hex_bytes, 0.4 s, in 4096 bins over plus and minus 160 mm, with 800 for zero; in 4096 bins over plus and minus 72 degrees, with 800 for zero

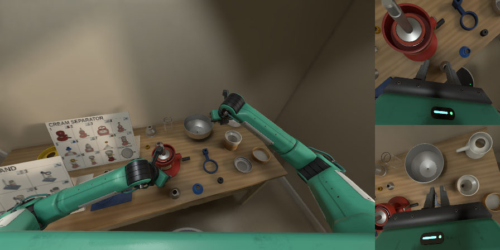R 159 503 520, -8 88 48, 99 0 16, 13. L -106 608 270, 26 89 37, 81 1 -59, 44. Base. Camera 761, 0 72 70, 100 0 0

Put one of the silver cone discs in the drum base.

800800800800800800E0F620A10A757897F78E69A1800800800
